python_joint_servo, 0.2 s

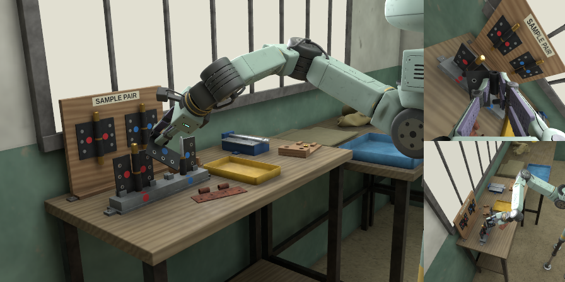R joints -6 114 -86 112 -120 98 52, 603 455 169, 80 22 -56, 58 -51 63, 19. Torso joints 608. Base. Camera -300 841 390, 84 -49 -24, -51 -86 -4
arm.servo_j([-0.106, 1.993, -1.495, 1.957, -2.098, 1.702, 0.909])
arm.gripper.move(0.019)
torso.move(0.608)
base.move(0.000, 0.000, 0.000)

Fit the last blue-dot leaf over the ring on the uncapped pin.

arm.servo_j([-0.057, 1.981, -1.497, 2.025, -2.194, 1.717, 1.078])
arm.gripper.move(0.000)
